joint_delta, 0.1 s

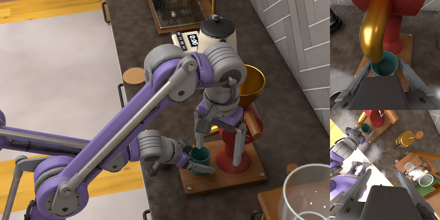R joints 39 19 43 5 84 -39, 355 -449 382, 0 0 -100, 0 -100 0, 80. L joints -44 34 111 -25 43 28, 544 -302 57, 64 -30 -71, -43 -90 0, 80. Torso joints 290. Camera -265 -761 1204, 57 41 -71, 55 -83 -4

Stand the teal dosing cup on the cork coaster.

L501507501502499498500
